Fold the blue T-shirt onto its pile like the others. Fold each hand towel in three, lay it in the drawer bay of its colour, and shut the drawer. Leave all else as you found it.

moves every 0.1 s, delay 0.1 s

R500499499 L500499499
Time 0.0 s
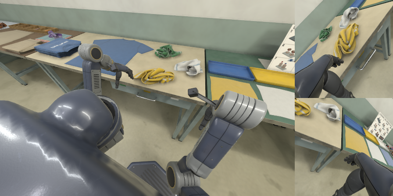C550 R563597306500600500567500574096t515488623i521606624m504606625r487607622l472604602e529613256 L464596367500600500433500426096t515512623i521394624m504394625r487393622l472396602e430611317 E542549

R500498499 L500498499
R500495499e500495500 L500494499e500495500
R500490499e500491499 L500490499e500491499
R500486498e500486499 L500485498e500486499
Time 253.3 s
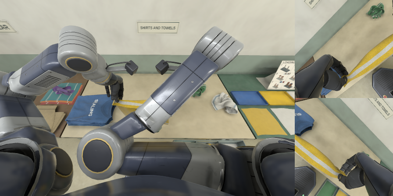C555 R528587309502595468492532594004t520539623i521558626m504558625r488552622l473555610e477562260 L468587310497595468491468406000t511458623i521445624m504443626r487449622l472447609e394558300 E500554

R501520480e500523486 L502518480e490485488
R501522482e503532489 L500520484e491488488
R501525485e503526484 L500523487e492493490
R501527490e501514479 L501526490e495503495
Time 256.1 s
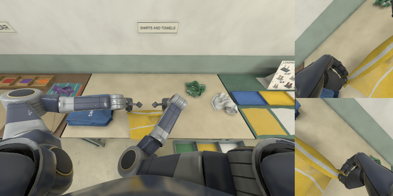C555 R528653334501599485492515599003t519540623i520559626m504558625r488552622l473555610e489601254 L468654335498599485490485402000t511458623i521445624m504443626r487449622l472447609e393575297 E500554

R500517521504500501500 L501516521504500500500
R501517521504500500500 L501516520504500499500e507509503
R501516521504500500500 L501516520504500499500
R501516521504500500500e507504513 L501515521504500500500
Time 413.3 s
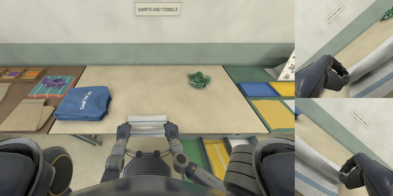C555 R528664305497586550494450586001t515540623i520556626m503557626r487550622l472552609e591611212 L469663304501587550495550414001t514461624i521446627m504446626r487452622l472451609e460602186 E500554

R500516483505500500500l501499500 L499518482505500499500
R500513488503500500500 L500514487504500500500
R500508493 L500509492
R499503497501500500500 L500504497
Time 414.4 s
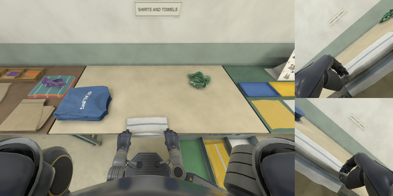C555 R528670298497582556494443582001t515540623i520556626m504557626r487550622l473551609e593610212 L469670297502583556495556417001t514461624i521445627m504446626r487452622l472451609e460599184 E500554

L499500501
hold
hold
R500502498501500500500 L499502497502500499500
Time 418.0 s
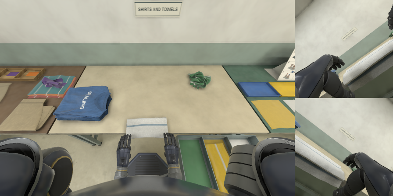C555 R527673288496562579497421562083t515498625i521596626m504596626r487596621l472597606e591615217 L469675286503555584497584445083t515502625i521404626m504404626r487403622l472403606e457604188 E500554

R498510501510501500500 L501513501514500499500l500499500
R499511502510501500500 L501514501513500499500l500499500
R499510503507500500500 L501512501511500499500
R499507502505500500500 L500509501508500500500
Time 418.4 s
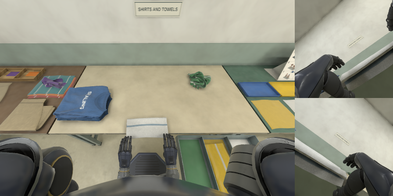C555 R527677288496549587498413549083t515498625i521596626m504596626r487596621l472597606e584621221 L469680287504536593498593464083t515502625i521404626m504404626r487403622l472402606e456617199 E500554

R500504501 L500505501
hold
hold
hold
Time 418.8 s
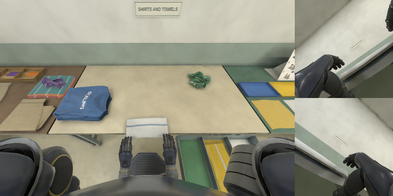C555 R527679289496547588498412547083t515498625i521596626m504596626r487596621l472597606e581623223 L469681287504531595498595469083t515502625i521404626m504404626r487403622l472403606e455621205 E500554

hold
R500501504 L499501503501500499500
R500503509501500500500 L499503508502501499500
R499504514 L499505513504501500500
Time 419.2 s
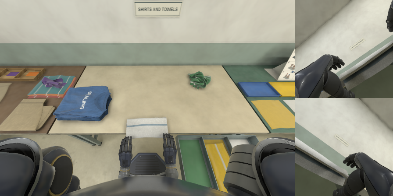C555 R527679290496547588498412547083t515498625i521596626m504596626r487596621l472597606e581623223 L469681288504530595499595470083t515502625i521404626m504404626r487403622l472403606e455621206 E500554

R498504517501500499500 L500505515505500500500
R498503518 L500503518
R499502517501500500500 L500501520501500500500
R500501516 L500501520
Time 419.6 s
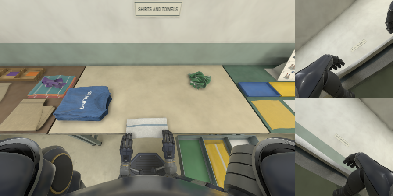C555 R526681297497545589498411545083t515498625i521596626m504596626r487596621l472597606e579625225 L469683295505525597499597475083t515502625i521404626m504404626r487403622l472403606e454626214 E500554

R500500515501500500500 L500500519
R500498512 L499498515
R499497508 L499495510
R499495503501500500500 L500494502
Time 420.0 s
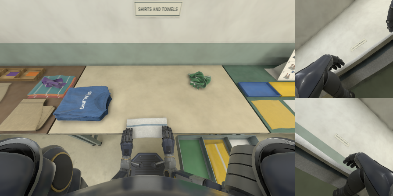C555 R526680304497544590498410544083t515498625i521596626m504596626r487596621l472597606e578626227 L469682303504525597499597475083t515502625i521404626m504404626r487403622l472403606e454628218 E500554

R500495499 L500493496
R500497498
R500499498 L500499498
hold
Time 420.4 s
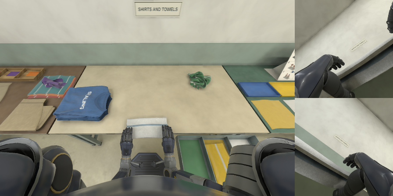C555 R526679304497544590498410543083t515498625i521596626m504596626r487596621l472597606e578626227 L469680302505525597498597475083t515502625i521404626m504404626r487403622l472403606e454627215 E500554

hold
hold
R500499497499500500500t500504500i500496500m500497500r500495500l500497501 L500498497497500500500t500496500i500504500m500504500r500503500l500503501
R501499493t500511500i500489500m500489500r500487500l500489503 L500497494495500500500t500489500i500511500m500511500r500511500l500510503
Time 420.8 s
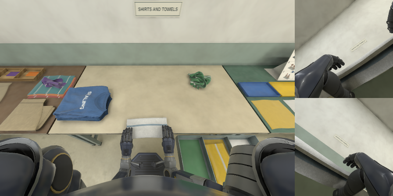C555 R526679304497544590498410544083t515498625i521595626m504596626r487596621l472597606e578625226 L469680302505526597499597474083t515502625i521404626m504405626r487403622l472403606e454627215 E500554

R501499492t500511500i500489500m500489500r500487500l500491502 L499497493495500500500t500489500i500511500m500511500r500511500
R500499492499500500500t500511500i500489500m500488500r500487500l500491501 L499497493496500500500t500489500i500511500m500512500r500511500l500510501
R501500493t500510500i500490500r500495500l500494500 L499497493496500500500t500490500i500510500m500505500r500511500
R502500494t500503500i500495500m500494500r500496500l500494500 L499498493495500500500t500497500i500505500m500506500r500505500l500506500
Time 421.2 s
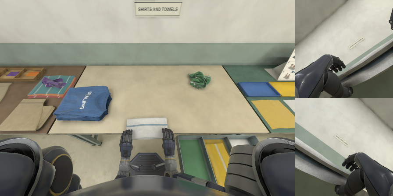C555 R527679300496545589498411545055t515511625i521581626m504582626r487579621l472584609e580625226 L469679299505533594498594467055t515489625i521418626m504419626r487417622l472416609e455623208 E500554

R501500496t500502500i500497500m500496500l500496500 L500499495t500498500i500504500m500504500r500504500l500504500
Rt500498500m500499500r500497500l500497500 Lt500497500
Rt500505499i500496499m500499499r500494500l500494500 Lt500499500r500505500l500505500
Rt500503500i500499500r500499500l501500500 Lt500493499i500505499m500503499r500507500l500507500
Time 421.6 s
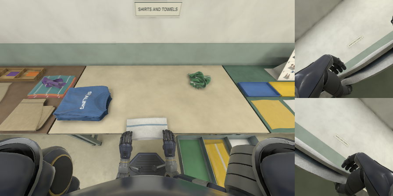C555 R527679299497545589498411545048t515514625i521577626m504578626r487576621l472578609e580624225 L469679298505536593498593464046t515484625i521424626m504423626r487423622l472421609e456620205 E500554

Rt500505500i500497500m500497500r500495500l500495500 Lt500498500i500502500m500502500r500503499l500503500
Rt500511499i500494500m500495500 Li500499500m500500499r500497499l500496500
Rt499500500i500501500m501500500r500503500l500503500 Lm500499500l500495500
Rt500497500m500502500 Lt500501500i500498500
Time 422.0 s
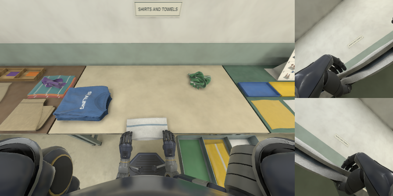C555 R527679299497545589498411545035t515523624i521571625m504574625r487571621l472573609e580624225 L469679298505536593498593464042t515482625i521425625m504425625r487425621l472423609e456621205 E500554

hold
Rl500501500
Rt500499500
Rt500504500i500497500m500497500r500497500l500496500 Lt500496500i500503500m500503500r500503500l500504500
R500498499499500500500t500505500i500495500m500495500r500495500l500495500 L500498501497499500500t500494500i500505500m500505500r500505500l500506500
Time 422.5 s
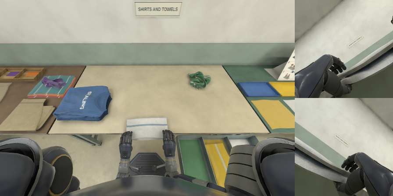C555 R527679299497545589498411545043t515518624i521576625m504576625r487577621l472579609e580624225 L469679298505536593498593464044t515483625i521424625m504424625r487423621l472421609e456621205 E500554

R500496499t500505500i500495500m500495500l500495500 L500495502495499500500i500505500m500505500l500506500
R500495499499500500500t500504500i500495500m500495500r500495500l500495500 L499494502494500501500t500495500i500505500m500505500r500504500l500506500
R500496499t500504500i500495500m500495500r500495500l500495500 L499494501494500501500t500495500i500505500m500505500r500504500l500505500
R500498500t500504500i500495500m500495500r500495500l500495500 L499496501496500500500i500505500m500505500r500504500l500505500
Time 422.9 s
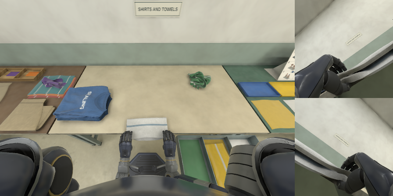C555 R527677299497547588498412547031t515524624i521569625m504570625r487570621l472572609e582623224 L469677298504543590498590457030t515476625i521431625m504431625r487429621l472430609e456618201 E500554

R500499500t500504500i500495500m500495500r500495500l500495500 Lt500495500i500505500m500505500r500504500l500505500
Rt499504500i500495500m500495500r500495500l500495500 Lt500495500i500505500m500505500r500504500l500505500
Rt499504500i500495500m500495500r500495500l500495500 Lt500495500i500505500m500505500r500504500l501505500
Rt500505500i500495500m500495500r500495500l500495500 Lt500495500i500505500m500505500r500504500l501505500
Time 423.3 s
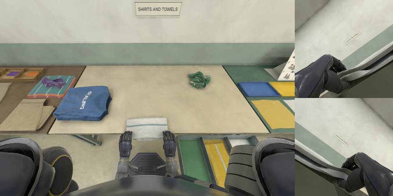C555 R527677299497547588498412547020t515528624i521563626m504563625r487564621l472565609e582623224 L469677298504545589498589455018t515470625i521437625m504437625r487435621l472436609e457616199 E500554

Rt500505500i500494500m500495500r500495500l500495500 Lt500495500i500506500m500505500r500504500l500505500
Rt500505500i500494500m500494500r500495500l500495500 Lt499495500i500506500m500506500r500504500l500504500
Rt500505500i500493500m500494500r500495500l501495500 Lt499494500i500507500m500506500r500504500l500505500
Rt500506500i500492499m500493499r500495500l501495500 Lt500493499i500508499m500507499r500504500l500505500
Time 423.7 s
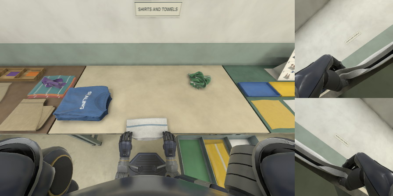C555 R527677299497547588498412547011t515532625i521558627m504558626r487557622l472559609e582623224 L469677299504545589498589455009t515466625i521442626m504442627r487440621l472442609e457616199 E500554

Rt500508499i500490498m500492498r500495500l500495500 Lt500492499i500509498m500508498r500504500l500505500
Rt500504498i499495498m500492498r500494500l500495500 Lt500495498i500505498m500504498r500505500l500506500
Rt500511497i499492497m501495498r500493500l500494500 Lt501487496i499509497m501506497r500510500
R500501500499500500500t501519495i499488496m501494497 Lt501480493i498513495m501508496
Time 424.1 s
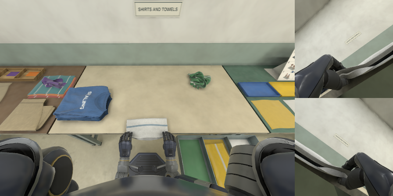C555 R527677299496546589498411546010t515531625i521556627m503555627r487552622l472552609e582623224 L469677299504545589498589455007t515465625i522444627m503444627r487445622l472449609e457616199 E500554

Rt502525492i499485495m501492496r501496499 Lt502476491i498516494m501509496
R500502500t502524492i498484495
R500499502498499500500i498484494r502494497 L500499501498500500500r502505498
R500493505496499500500e506494492 L499494504496500500500
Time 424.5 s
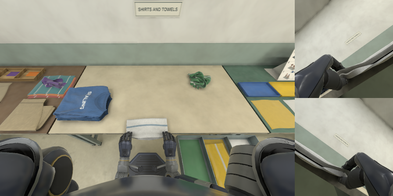C555 R527676299496547588498412547007t515534625i522556627m504555627r487550623l472549609e582623224 L469676299504545589498589455004t515463625i520444627m504444627r486450622l472451609e457616199 E500554

R501485508494500500500t502524491r501496498 L499486507493500500500
R501478511492499499500 L499478510491500500500
R500474513491499499500 L499473512490500500500
R500473514490500500500 L499473513489500501500
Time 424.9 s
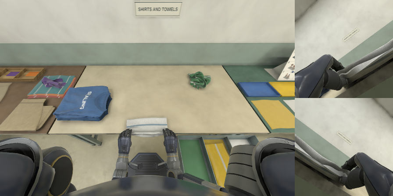C555 R528669302496556583496417556005t515535625i523555627m504554626r488547621l472549609e587619220 L469669302504555584498584445003t515463625i520444627m504445626r488453621l472451609e457611193 E500554

R500474515489500500500 L499473514489500501500
R500475516489500499500 L498474514489500500500
R500475516489500499500 L499475515489500500500
R500474516489500499500 L500475516489500501500
